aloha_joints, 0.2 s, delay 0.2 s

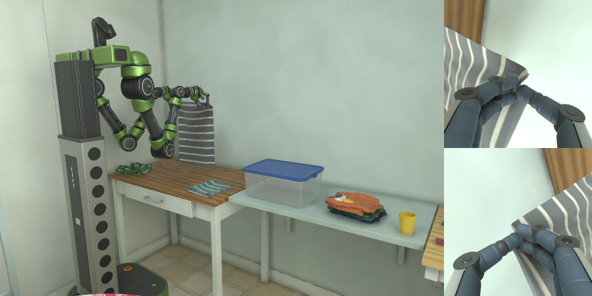R joints -16 21 135 -29 -65 -156, 634 -152 1273, 81 -1 -58, -56 28 -78, 0, tips 0 -5 141, 12 6 144, -12 7 145. L joints -18 21 134 -28 -64 -159, 637 128 1274, 81 -1 -58, 57 20 79, 0, tips 0 7 141, 12 -8 144, -12 -8 144. Torso joints 648. Base. Camera -837 -1559 1400, 74 65 -20, 66 -75 -2
[-0.307, 0.369, 2.343, -0.482, -1.118, -2.774, 0.00, 0.000, 0.007, 0.141, 0.012, -0.008, 0.144, -0.012, -0.008, 0.144, -0.272, 0.358, 2.362, -0.510, -1.138, -2.717, 0.00, 0.000, -0.005, 0.141, 0.012, 0.006, 0.144, -0.012, 0.007, 0.145, 0.648, 0.000, 0.000, 0.000]

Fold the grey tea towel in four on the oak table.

[-0.305, 0.341, 2.397, -0.472, -1.229, -2.800, 0.00, 0.000, -0.010, 0.132, 0.012, 0.006, 0.138, -0.012, 0.007, 0.137, -0.296, 0.343, 2.393, -0.498, -1.239, -2.744, 0.00, 0.000, 0.010, 0.133, 0.012, -0.008, 0.137, -0.012, -0.008, 0.137, 0.648, 0.000, 0.000, 0.000]
